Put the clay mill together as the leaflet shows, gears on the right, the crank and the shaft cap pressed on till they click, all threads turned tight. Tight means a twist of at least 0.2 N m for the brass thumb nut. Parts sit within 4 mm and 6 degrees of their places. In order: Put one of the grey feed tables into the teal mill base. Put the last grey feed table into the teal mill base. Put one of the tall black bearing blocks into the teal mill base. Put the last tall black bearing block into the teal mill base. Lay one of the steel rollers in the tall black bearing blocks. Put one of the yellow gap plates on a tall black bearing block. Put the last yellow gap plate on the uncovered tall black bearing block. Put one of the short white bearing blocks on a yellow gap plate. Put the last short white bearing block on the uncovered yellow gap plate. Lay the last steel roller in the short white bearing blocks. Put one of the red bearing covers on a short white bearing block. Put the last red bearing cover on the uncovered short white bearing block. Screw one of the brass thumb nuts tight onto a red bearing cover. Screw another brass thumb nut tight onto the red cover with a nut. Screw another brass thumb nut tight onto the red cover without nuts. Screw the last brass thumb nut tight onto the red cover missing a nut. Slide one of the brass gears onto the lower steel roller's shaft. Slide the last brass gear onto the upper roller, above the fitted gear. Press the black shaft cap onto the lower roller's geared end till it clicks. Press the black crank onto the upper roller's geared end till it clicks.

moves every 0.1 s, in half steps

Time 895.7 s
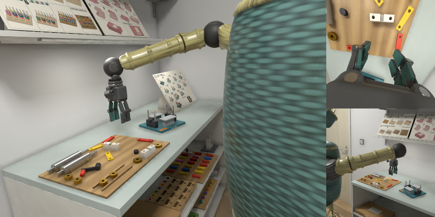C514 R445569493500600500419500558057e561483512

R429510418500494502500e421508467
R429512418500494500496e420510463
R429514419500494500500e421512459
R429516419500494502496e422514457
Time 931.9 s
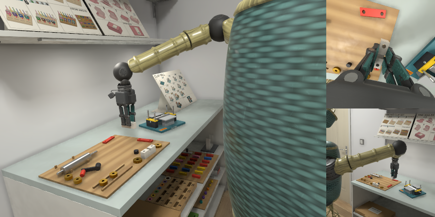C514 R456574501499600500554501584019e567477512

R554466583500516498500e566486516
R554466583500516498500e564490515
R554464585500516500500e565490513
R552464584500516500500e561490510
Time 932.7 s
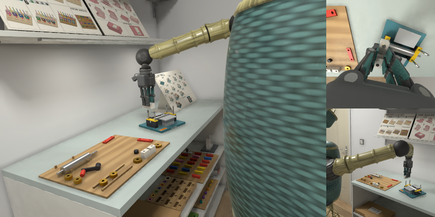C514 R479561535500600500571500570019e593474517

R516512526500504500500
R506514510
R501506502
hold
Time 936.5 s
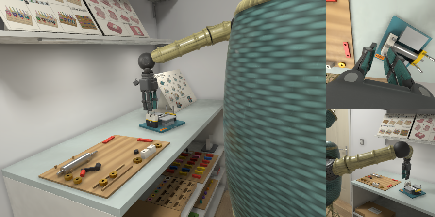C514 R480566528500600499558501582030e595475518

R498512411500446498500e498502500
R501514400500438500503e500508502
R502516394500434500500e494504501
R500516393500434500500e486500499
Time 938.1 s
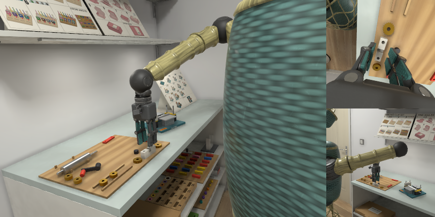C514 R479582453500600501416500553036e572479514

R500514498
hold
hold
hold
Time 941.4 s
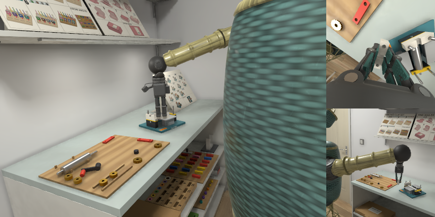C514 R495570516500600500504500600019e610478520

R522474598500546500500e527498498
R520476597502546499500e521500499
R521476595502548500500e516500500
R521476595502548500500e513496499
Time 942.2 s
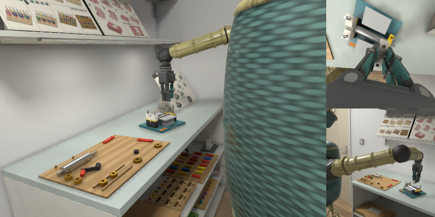C514 R505561556500600499565501576019e616478520

R507504539502520500500
R506516520502512500500
R501516506
Re500506502
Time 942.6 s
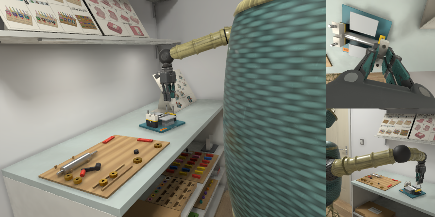C514 R506563562500600500573500569019e615478520

R499498498
hold
hold
hold
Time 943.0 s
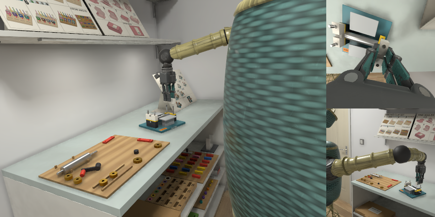C514 R506563562500600500572500569019e615479520

R499506498500498500500
R499510496
R499514496
R499514498
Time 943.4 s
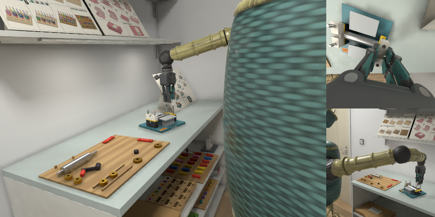C514 R506565562500600500572500570019e615479520

R500514500
R500512500
hold
R499500498
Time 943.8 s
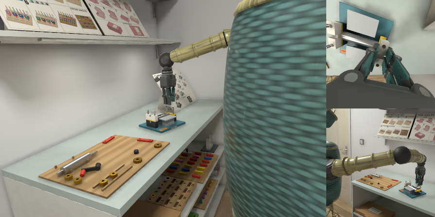C514 R506568562500600500572500570019e614480520

hold
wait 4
R500498498
hold
hold
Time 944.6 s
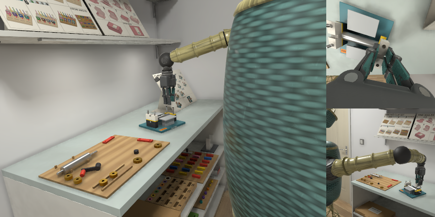C514 R506568562500600500572500570019e615480520

hold
R499512498
R499528498e499520506
R499540498
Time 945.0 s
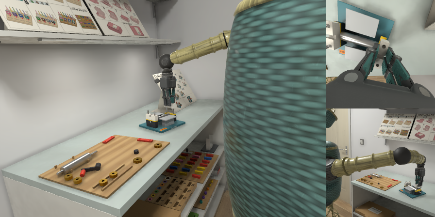C514 R506570561501600501572499569019e614482521

R498548500
R500560500
R500546500
hold
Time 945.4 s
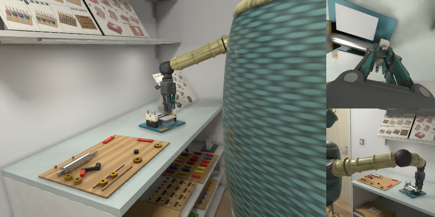C514 R506579562501600500572500570019e613485522

R499498496
R500500498
R500502498
R499500498500500500511
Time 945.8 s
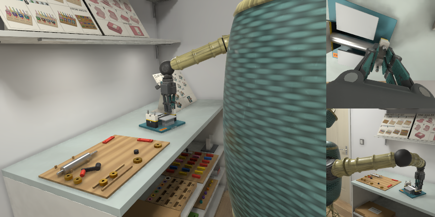C514 R506579562500600500572500570019e613485522

R499498498
R500500498
hold
R500496500
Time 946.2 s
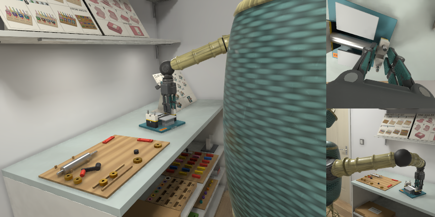C514 R507579562500600500572500569030e613485522

R500478500
R499458498e505488497
R492434490500496500500e508478494
R486422482500492500500e504470491
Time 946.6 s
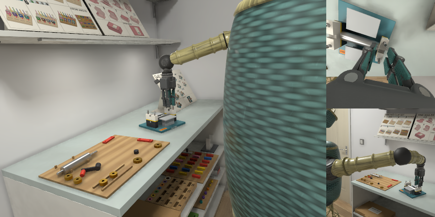C514 R505568561500600500571500571030e615482521

R472442463500484500500e489476493
R456472442500476500500
R445496427500468500500
R441508420500464498503e457494498
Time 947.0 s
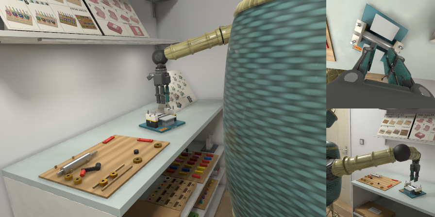C514 R496563548500600501555500583030e610477520

R440510416500464498500e451500499
R439512418498464500504e449502498
R438510415498464501500e447500498
R436512415500464500505e444498495
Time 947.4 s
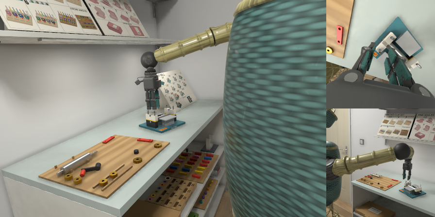C514 R482565530500600500531500595035e599477519

R436510415500464500500e438502494
R436512415500464500500e438504492
R437512417500464502500e438506492
R437510417500464502500e435504489
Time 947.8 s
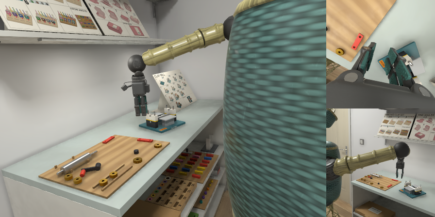C514 R468568512500600501504499600035e585478517

R439510418498464500500e433504486
R440512416498464500504e430508483
R437512417500464500500e430510482
R437510417500464502503e429510479
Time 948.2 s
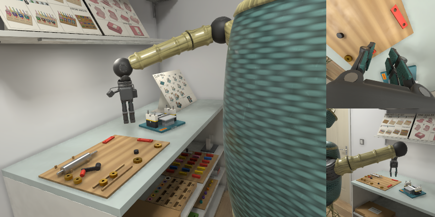C514 R455570494500600501477500597040e570479514

R439510418500464502500e429510477
R440512416500464500500e428512475
R439512418500464500500e426514472
R438510415500464502500e427514468
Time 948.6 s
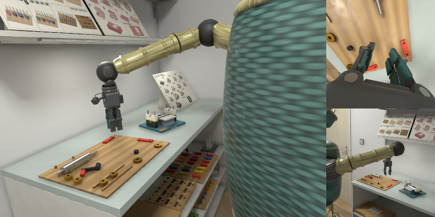C514 R441573477500600500452500588040e554481508

R438512415500464502500e428518467
R437512417500464500503e427518462
R437510417500464500500e426516458
R439512418500464502500e428518456
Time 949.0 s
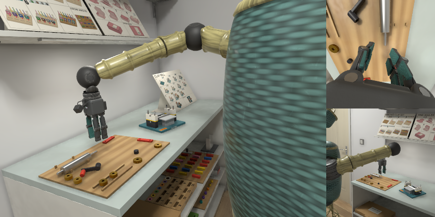C514 R428575459501600500430500571043e538485500

R439512418500464502500e430520455
R441510418500466502500e429522451
R447512428500470502500e441520455
R456518440500474502503e450522461
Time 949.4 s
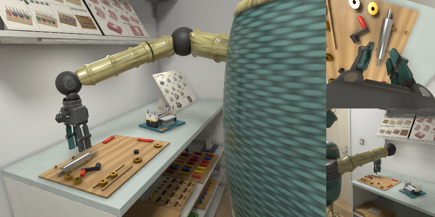C514 R415578443500600500415500552043e523489490

R471524464500484502500e467522476
R488530483500492500500e480522487
R497522495
hold
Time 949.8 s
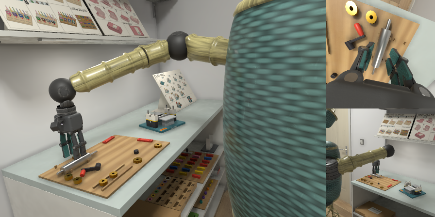C514 R413583439500600500412500547043e518494486

hold
hold
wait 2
R501500502
R501502502
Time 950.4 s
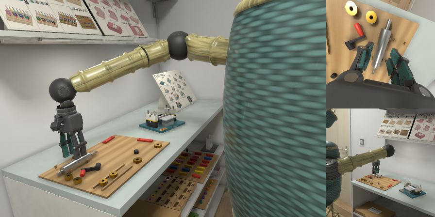C514 R413583439500600500412500547046e518493486

R502516500
R504530501
R502534500
R500530500
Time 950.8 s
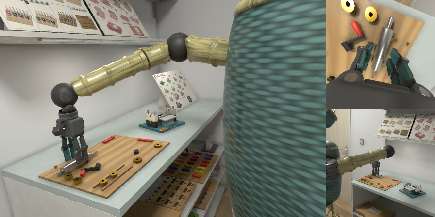C514 R413588440500600500412500547046e518495486

R500520498e498516501
R500510498
hold
hold
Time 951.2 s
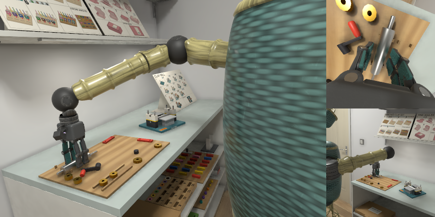C514 R413591440500600500412500547046e517498486

R500500500500500500460
R500500500500500500460
R500500500500500500460
R500500500500500500471
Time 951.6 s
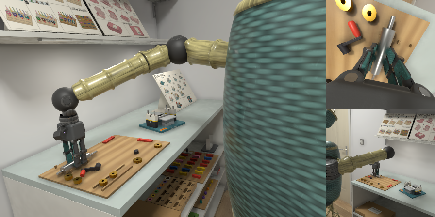C514 R413591440500600500412500547029e517498486

hold
hold
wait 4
R503482507
R508466516
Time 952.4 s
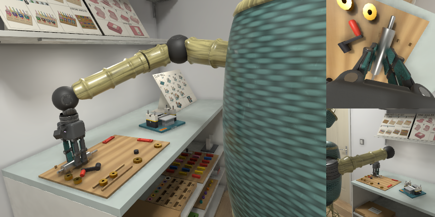C514 R413589441500600500412500547029e518497486

R520458544500502500500e536480529
R535462570500506500500e552482543
R543468586498506500500e562482550
R546472591500506500500e565482548
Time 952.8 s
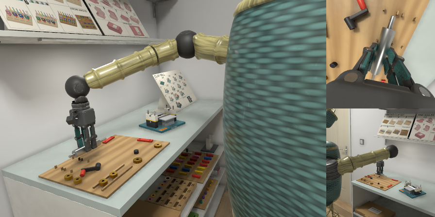C514 R421582456500600500414500550029e528492494

R549474590500508500500e565484546
R551474590500508500500e564482542
R553476590500506498500e567486540
R553476590500506498500e569490539
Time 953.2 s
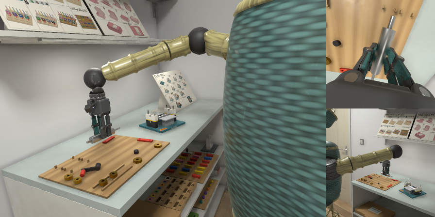C514 R432577475500600500416500555029e542489504

R553476589500508500500e571490537
R556478587500508500500e570488533
R558480586500506500500e569490531
R560482584500506498500e569494529
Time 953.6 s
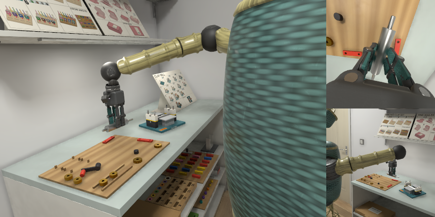C514 R445573494500600499419500559029e558487512

R560482584500508498500e570496527
R560482584500508500500e571492523
R563482583500506500500e571492521
R563484581500506500500e569500520
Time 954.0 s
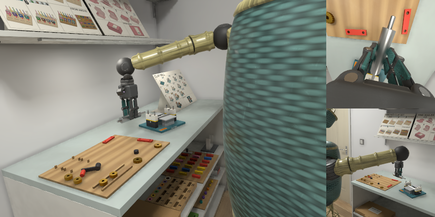C514 R459570512500600499423500563029e574486517

R564486579502506499500e566502518
R568486580502508499500
R570488578500508500500
R570488576500508500500e567502512
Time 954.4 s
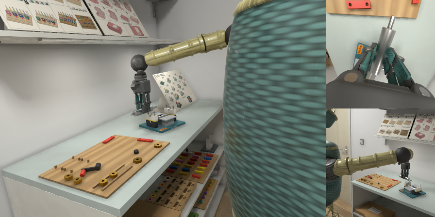C514 R473567529500600500426500568029e589486520

R570488576500506500500e568504510
R570490576500506500500e566504507
R569492572500506498500e560508506
R565498563500506498500
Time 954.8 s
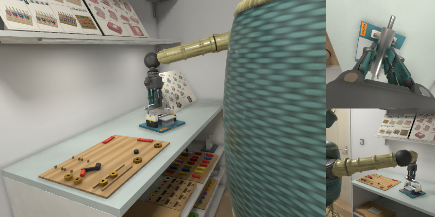C514 R489566545500600500429500571029e603487522

R545510544
R526520522502504500500
R508516508
R502502500
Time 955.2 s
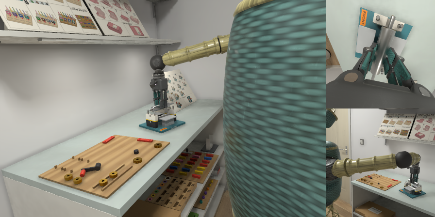C514 R494570550500600500431500573029e608489523

hold
hold
hold
R497498497
R497500497
